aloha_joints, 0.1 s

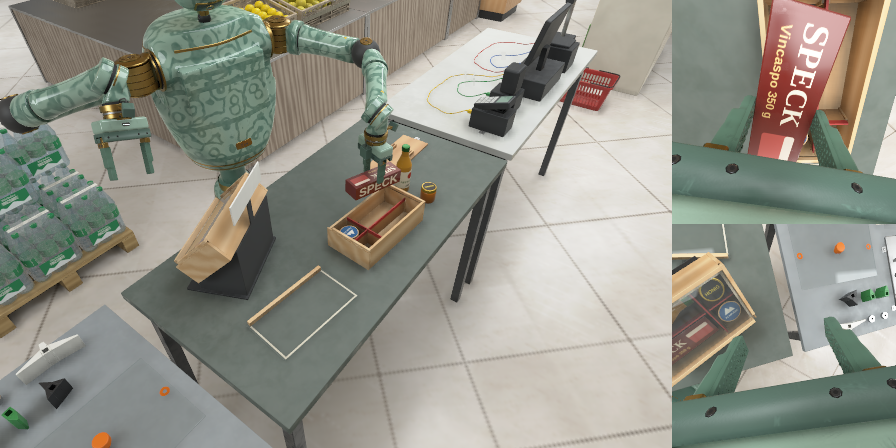R joints 96 83 -68 130 -145 122 -16, 391 -404 415, 46 -21 -86, 21 -92 34, 80. L joints 89 34 -99 75 119 -94 -26, 543 229 194, -1 -1 -100, 100 -8 -1, 57. Torso joints 458. Base. Camera 1355 -554 1020, -58 45 -68, 63 78 -2
[1.556, 0.596, -1.723, 1.304, 2.077, -1.649, -0.450, 0.52, 1.680, 1.452, -1.192, 2.272, -2.525, 2.134, -0.286, 0.72, 0.458, 0.000, 0.000, 0.000]

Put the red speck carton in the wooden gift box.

[1.507, 0.553, -1.735, 1.180, 2.049, -1.586, -0.335, 0.49, 1.680, 1.453, -1.192, 2.273, -2.524, 2.133, -0.286, 0.72, 0.458, 0.000, 0.000, 0.000]
